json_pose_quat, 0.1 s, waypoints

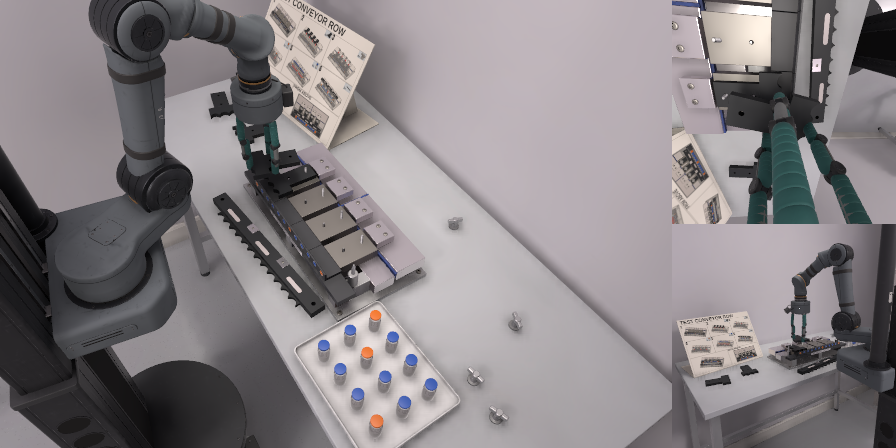R 418 194 970, 0 1 -100, -59 -81 -1, 52. Base. Camera 209 -660 1746, 27 60 -75, 92 -40 1
{"arm": {"position": [0.418, 0.194, 0.970], "rotation": [0.003, -0.950, 0.312, -0.001], "gripper": 0.052}, "base": [0.000, 0.000, 0.000]}

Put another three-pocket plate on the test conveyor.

{"arm": {"position": [0.446, 0.146, 0.960], "rotation": [0.001, -0.970, 0.243, 0.000], "gripper": 0.043}}
